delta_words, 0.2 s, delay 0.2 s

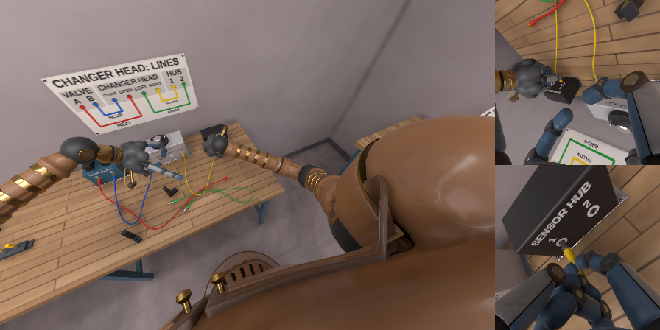R -201 755 671, -29 74 60, 32 67 -67, 0, tips 0 28 137, 9 0 177, 0 -24 92, -11 0 178. L -382 596 454, 39 79 48, -50 62 -61, 25, tips 0 22 163, 146 0 158, 0 -23 163, -145 0 159. Base. Camera 808, 0 81 58, 100 0 0

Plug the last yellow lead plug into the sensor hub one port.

R left 3 up 2 away 6t500506488i485499491m500501511r515500491 L right 0 open 1t500500500i499500501m500500500r498500498 B500500500
